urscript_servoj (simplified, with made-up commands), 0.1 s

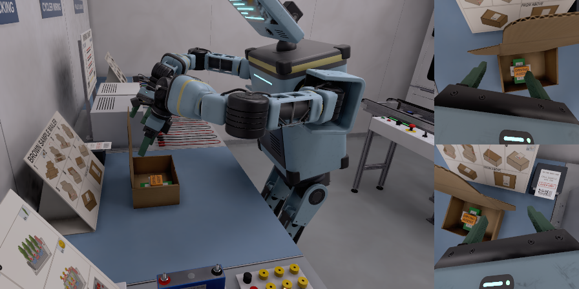R joints 108 47 -97 104 -109 56 -143, 575 -177 234, 51 26 -82, 46 -89 1, 85. L joints 107 31 -93 98 75 -73 51, 552 101 229, 37 -12 -92, -33 -94 -1, 82. Torso joints 491. Base. Camera 571 1033 647, -25 -88 -40, -97 24 5
right: servoj([1.8912, 0.8129, -1.6967, 1.8161, -1.8950, 0.9713, -2.5019])
right: rq_move(57)
left: servoj([1.8756, 0.5419, -1.6250, 1.7129, 1.3085, -1.2817, 0.8832])
left: rq_move(64)
set_torso([0.491])
set_base([0.000, 0.000, 0.0000])

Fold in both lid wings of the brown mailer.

right: servoj([1.8908, 0.8140, -1.6965, 1.8170, -1.8976, 0.9709, -2.4994])
left: servoj([1.8580, 0.6769, -1.6180, 1.7819, 1.2389, -1.1578, 0.7552])
left: rq_move(60)
